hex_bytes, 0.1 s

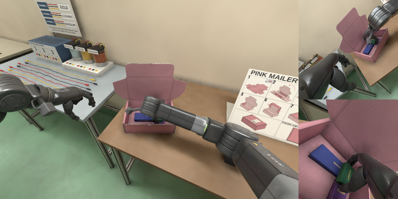R 43 533 453, 26 96 6, 1 -7 100, 64, tips 13 0 125, 23 80 126, 6 80 125, -10 43 56, -22 42 51. L -255 373 339, 7 99 12, -50 14 -86, 59, tips 15 -10 125, 24 -84 126, 6 -83 125, -10 -40 66, -21 -39 60. Base. Head 0 42. Camera 575, 0 68 73, 100 0 0

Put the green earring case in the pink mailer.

80080080080080080078B8007737F3800833800800833800800800800800800800800800800800800800627800800800800800800800800800800800800800800800800800800800800
